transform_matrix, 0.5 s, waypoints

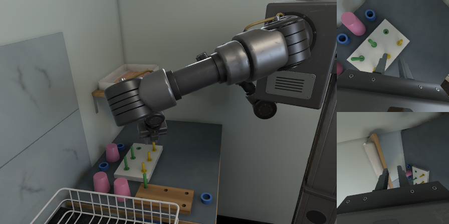R 522 -156 1172, 82 27 -50, -47 -15 -87, 25. L 530 183 969, 36 -33 -87, -68 -73 0, 31. Base. Camera -3 888 1531, 48 -76 -44, -86 -52 -3
right matrix: 0.311 -0.473 0.825 0.522 -0.951 -0.155 0.270 -0.156 0.000 -0.868 -0.497 1.172; gripper: 0.025
left matrix: 0.636 -0.683 0.359 0.530 -0.598 -0.730 -0.330 0.183 0.488 -0.005 -0.873 0.969; gripper: 0.031
base: 0.000 0.000 0.000

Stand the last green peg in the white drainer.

right matrix: 0.310 -0.473 0.825 0.522 -0.951 -0.154 0.269 -0.156 0.000 -0.867 -0.498 1.172
left matrix: 0.711 -0.438 0.550 0.468 -0.345 -0.899 -0.270 0.320 0.612 0.003 -0.790 0.952
